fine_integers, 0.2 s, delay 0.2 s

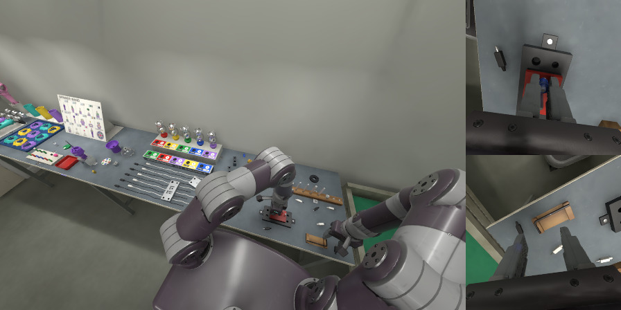R 326 -301 130, 0 1 -100, 18 98 1, 50. L 380 -42 60, 0 0 -100, 99 12 0, 15. Base. Camera 14 29 869, 60 26 -76, 39 -92 0
32632,-30086,13019,-2774,-31262,-150,5038,37981,-4204,6036,-20793,-23494,40,1452,0,0,0

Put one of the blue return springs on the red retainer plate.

32637,-30083,13018,-2776,-31276,-135,5038,38015,-4142,5333,-20796,-23502,44,0,-24,-15,0
